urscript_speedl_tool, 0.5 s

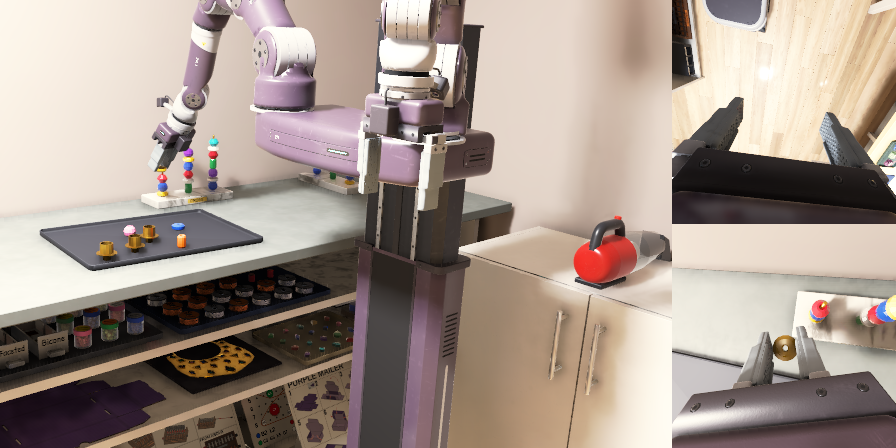R -432 407 1983, -45 85 27, 52 0 86, 30. L 92 225 998, 0 100 0, 69 0 -73, 94. Base. Camera 534, 1 26 96, 100 -5 0

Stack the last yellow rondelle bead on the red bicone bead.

speedl(in_tool([0.042, 0.096, 0.009, -0.10, 0.01, 0.15]), a=5) # right
rq_move(197) # right
speedl(in_tool([0.001, -0.001, 0.000, 0.00, 0.00, 0.00]), a=5) # left
rq_move(0) # left
set_base([0.000, 0.000, 0.000])
